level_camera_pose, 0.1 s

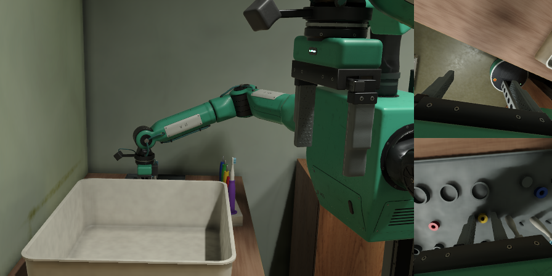R -201 590 1614, 1 100 0, -11 0 99, 29. L 135 133 526, 0 100 0, -23 0 97, 110. Base. Camera 606, 1 23 97, 100 -2 0
R450648653501600500489500599029 L534533381500600500477500597110 B500500500

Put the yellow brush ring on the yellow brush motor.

R450648653501600500489500599013 L534533382
